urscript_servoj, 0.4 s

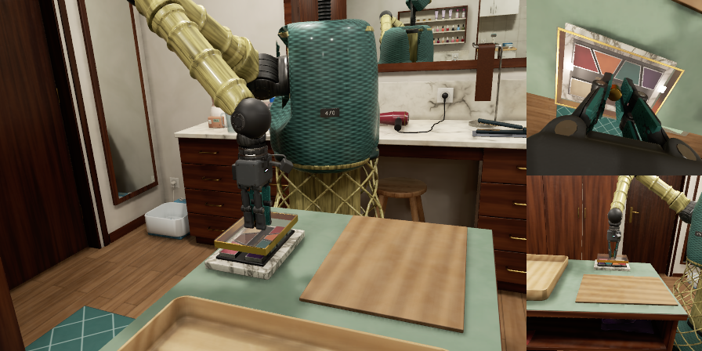R joints 130 32 29 114 -65 -48 -15, 656 -200 84, 0 -1 -100, 93 -35 0, 17. Torso joints 605. Base. Camera 1571 -105 464, -95 -8 -29, -6 100 -7
servoj([2.2728, 0.5527, 0.5087, 1.9974, -1.1426, -0.8292, -0.2653])
rq_move(215)
set_torso([0.605])
set_base([0.000, 0.000, 0.0000])

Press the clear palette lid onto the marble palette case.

servoj([2.2666, 0.5536, 0.5072, 1.9928, -1.1428, -0.8266, -0.2687])
rq_move(237)
set_base([0.000, 0.000, -0.0004])
